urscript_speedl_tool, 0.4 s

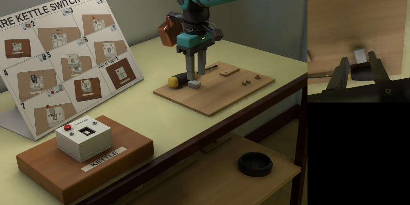R 94 524 1190, 0 100 0, -67 0 -74, 37. Camera 577, -2 46 89, 100 5 0

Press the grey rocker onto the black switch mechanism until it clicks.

speedl(in_tool([-0.001, 0.003, 0.006, 0.00, 0.00, -0.01]), a=5)
rq_move(169)
